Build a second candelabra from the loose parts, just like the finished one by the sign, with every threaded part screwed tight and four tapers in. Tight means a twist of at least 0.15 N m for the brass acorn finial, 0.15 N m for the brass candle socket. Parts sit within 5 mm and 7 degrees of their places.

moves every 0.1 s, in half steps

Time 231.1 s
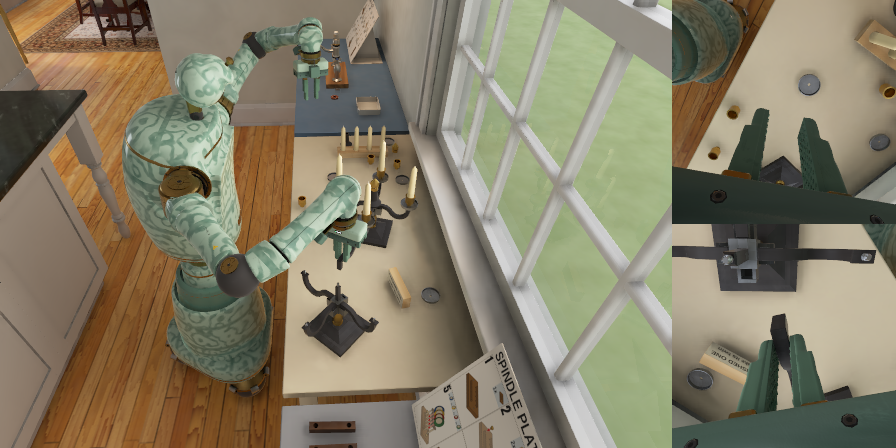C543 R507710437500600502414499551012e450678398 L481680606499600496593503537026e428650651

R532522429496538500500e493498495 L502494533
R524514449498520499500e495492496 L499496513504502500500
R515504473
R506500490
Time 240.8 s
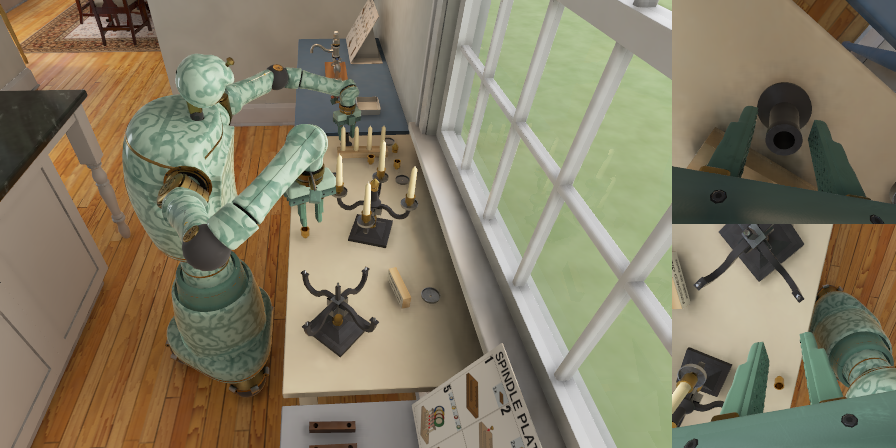C543 R487678440500600501409500459028e439654396 L515752656499600500590501545044e445679647

hold
hold
L500498500
L500498500501500498460
L500498500501500498460
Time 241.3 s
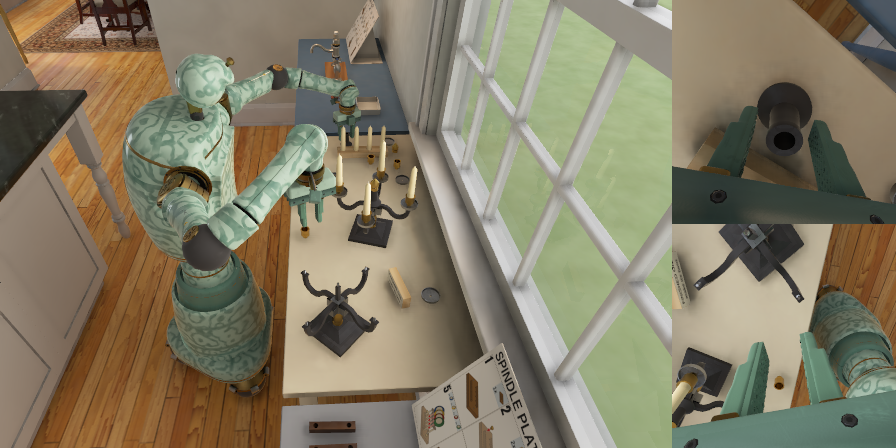C543 R487678440500600501409500459028e439654396 L515752656500600500590500545044e445679647

L498498499500500500460
L498500499499500502490
L498498499500500500490
L500490500500500500490
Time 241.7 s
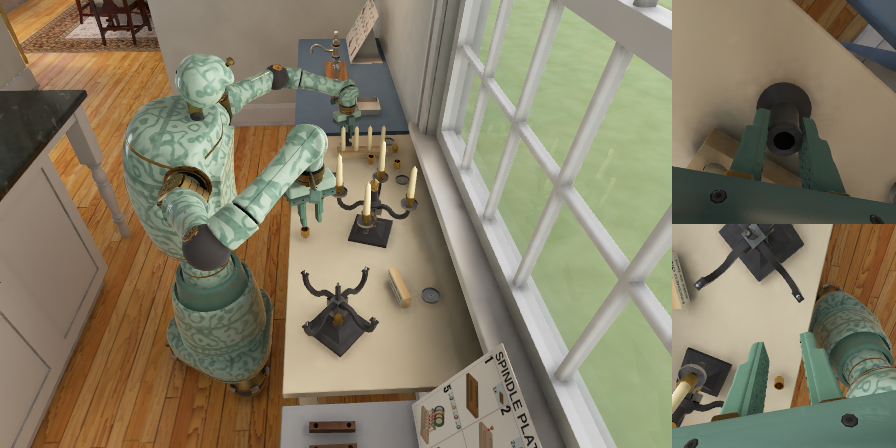C543 R487678440500600501409500459028e439654396 L515752656500600500590500545025e445679647

L500476500
L500450500
L498426499
L500406500
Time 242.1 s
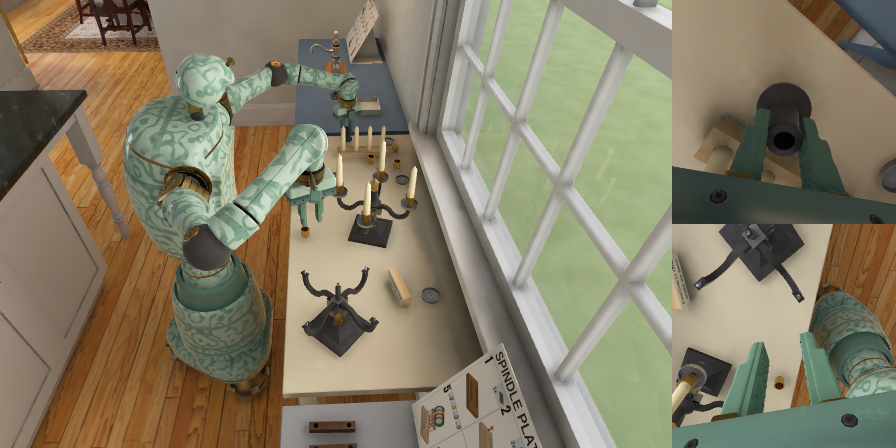C543 R487678440500600501409500459028e439654396 L515743656500600500590500544025e444675648

L498396499
L500388500
L500386500
L501392498
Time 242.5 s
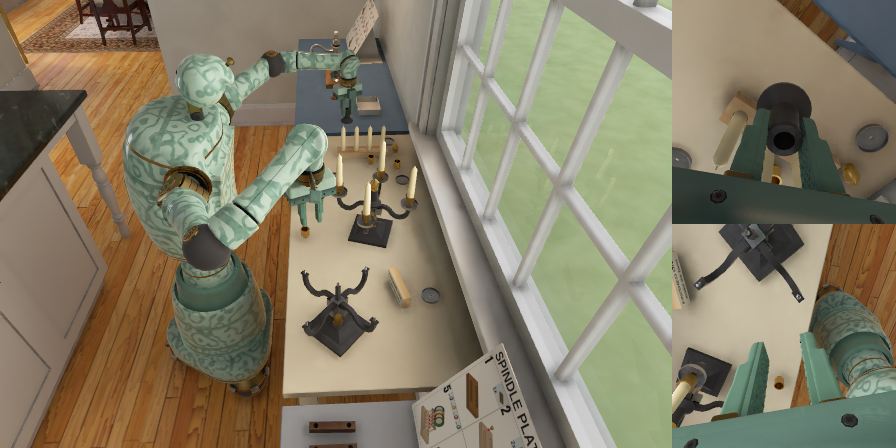C543 R487678440500600500409500459028e439654396 L515720656500600500590500545025e442665648

L500402500
L500426500
L500452500
L500476500
